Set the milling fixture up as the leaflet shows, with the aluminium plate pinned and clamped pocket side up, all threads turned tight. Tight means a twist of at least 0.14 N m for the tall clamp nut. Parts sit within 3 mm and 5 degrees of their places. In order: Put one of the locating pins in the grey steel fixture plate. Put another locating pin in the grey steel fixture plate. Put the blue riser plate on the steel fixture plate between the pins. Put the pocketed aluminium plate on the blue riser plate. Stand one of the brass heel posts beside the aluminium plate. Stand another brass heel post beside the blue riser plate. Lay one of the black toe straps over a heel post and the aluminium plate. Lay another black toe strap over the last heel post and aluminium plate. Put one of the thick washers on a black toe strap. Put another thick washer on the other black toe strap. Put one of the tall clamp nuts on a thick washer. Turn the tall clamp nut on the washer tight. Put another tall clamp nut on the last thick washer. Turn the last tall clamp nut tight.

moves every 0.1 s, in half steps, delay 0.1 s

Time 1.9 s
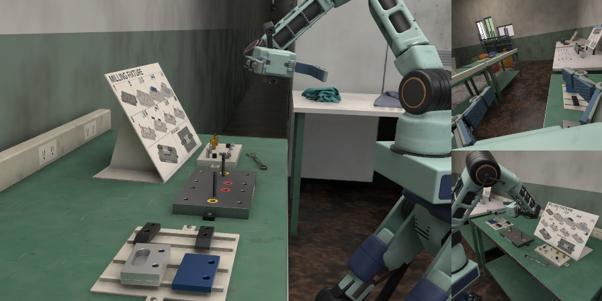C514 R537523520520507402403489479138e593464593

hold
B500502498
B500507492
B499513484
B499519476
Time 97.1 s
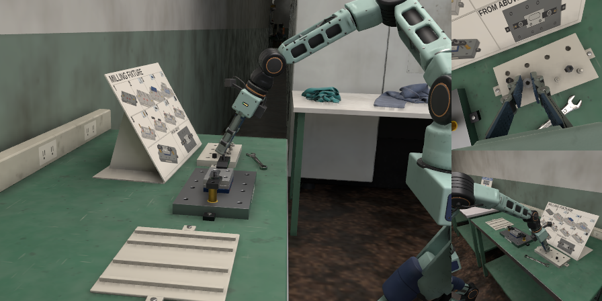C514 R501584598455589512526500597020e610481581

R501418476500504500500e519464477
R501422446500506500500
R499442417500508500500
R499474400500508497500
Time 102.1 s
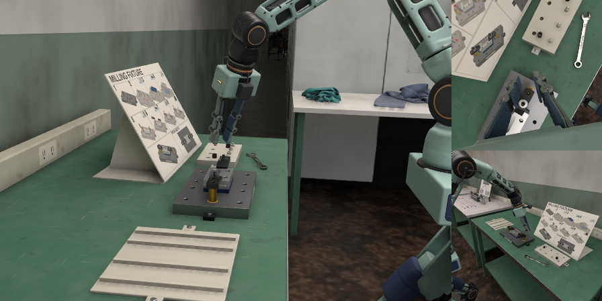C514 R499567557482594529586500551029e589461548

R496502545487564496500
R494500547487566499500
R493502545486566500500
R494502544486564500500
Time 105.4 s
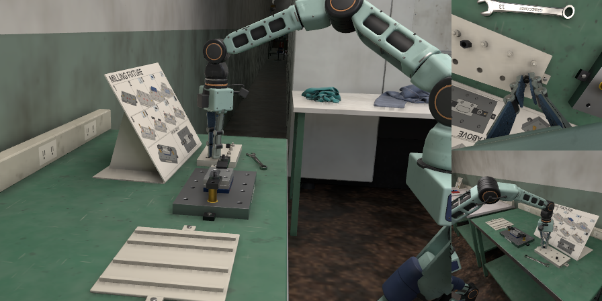C514 R495586590500600500549500413012e574487565

R500492500
R500474500
R500450497
R501422493500498500500
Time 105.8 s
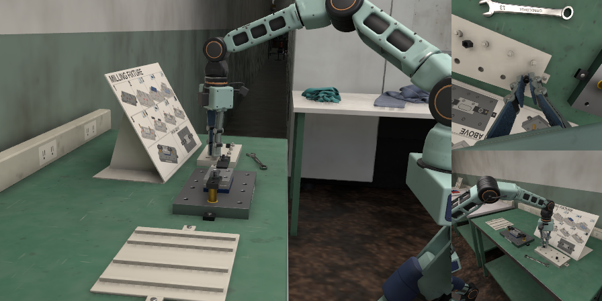C514 R495584590500600501549500413012e574486564

R501412479500486500500
R502422455500462500500e518466484
R504446435501444499500e518470487
R504472429501436499500e515474487
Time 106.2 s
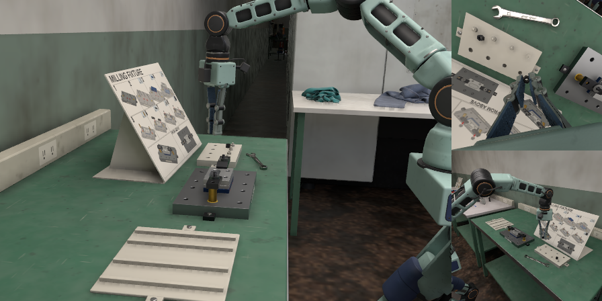C514 R495567584500600501561501420012e578478561

R504488429499434499500
R504498429499434499500
R504500429499436499500
R502500428500436500500
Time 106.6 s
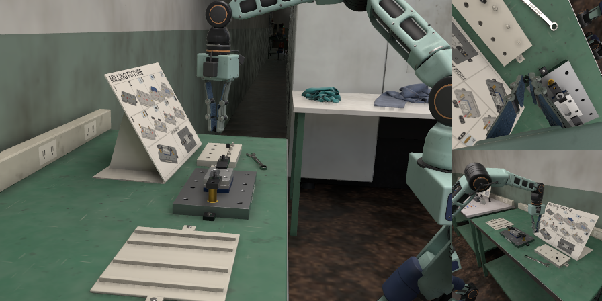C514 R496563569500600501591500459012e581473558

R501502429500436500500
R504502429499434499500
R504500429499434499500
R505500428497434500500e497502500
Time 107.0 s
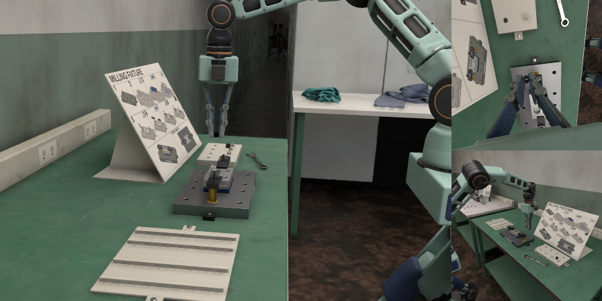C514 R496563555500600501600500502012e581471556

R504500429497436500500e496506502
R502500431500436500500e491506497
R502500431500436500500
R504502429500434500500
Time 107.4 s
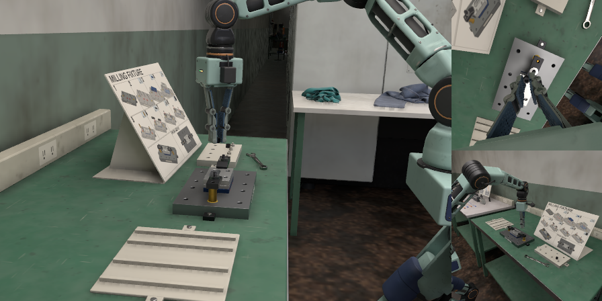C514 R497563537500600500583500556012e580472555

R504502426499434499500
R503500421499436499500
R503502415500444500500
R505510411500466500500
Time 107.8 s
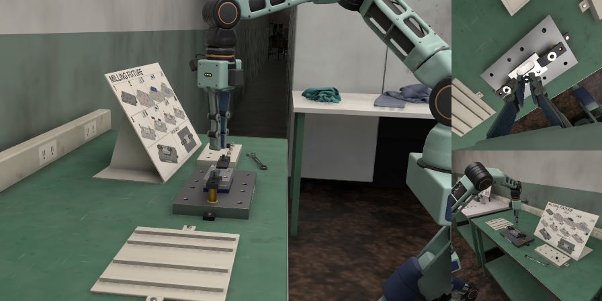C514 R497563521501600500545500589012e576474553

R503516418500484500500e471508475
R503524445e477512487
R502524474
R501514493
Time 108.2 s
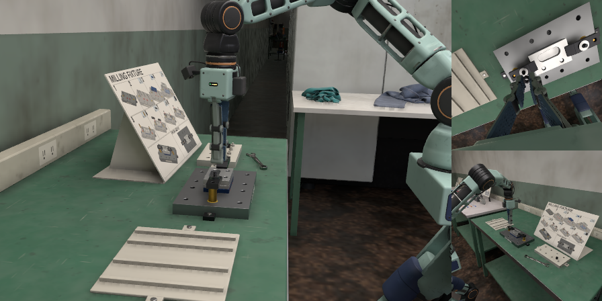C514 R498566505501600501529499596012e570475548

R500502500499500501500
hold
hold
R497502500
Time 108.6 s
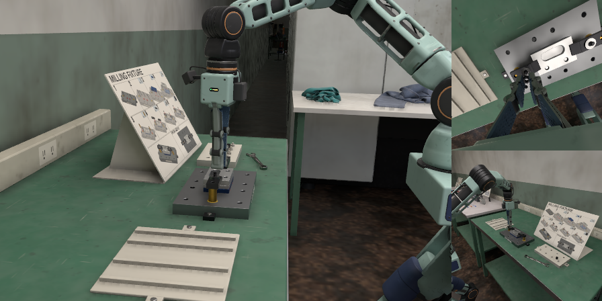C514 R498568503500600500529500596012e570476548

R496504502
R494504503
R494504503
R494504503
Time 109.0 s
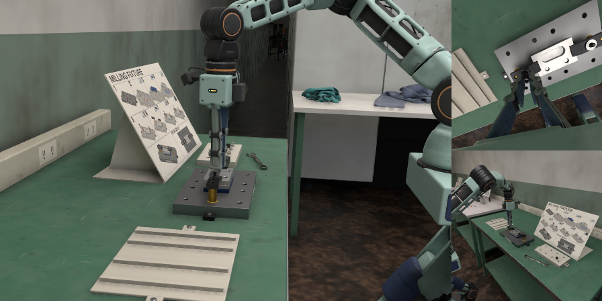C514 R497569503500600500529500596012e569476548

R494504503
R496504502
R499506499
R499506499
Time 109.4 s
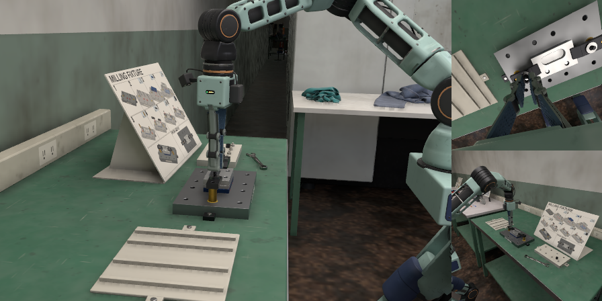C514 R496570504500600500530500596012e569477548

R500508500
R500508500
R500508500
R500508500
